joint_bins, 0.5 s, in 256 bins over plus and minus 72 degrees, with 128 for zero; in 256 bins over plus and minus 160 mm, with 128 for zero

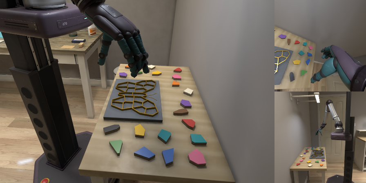R joints 17 26 -20 125 -85 -28 60, 439 -170 274, 0 0 -100, 100 0 0, 89, tips 15 -12 123, 18 105 124, 4 79 121, -13 88 122, -27 95 106. Torso joints 847. Base. Camera 614 -515 444, -31 78 -54, 93 38 2

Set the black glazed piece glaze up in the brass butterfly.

128 128 128 128 128 128 128 191 128 128 128 127 128 128 129 117 104 130 110 96 131 100 92 128 128 128 128
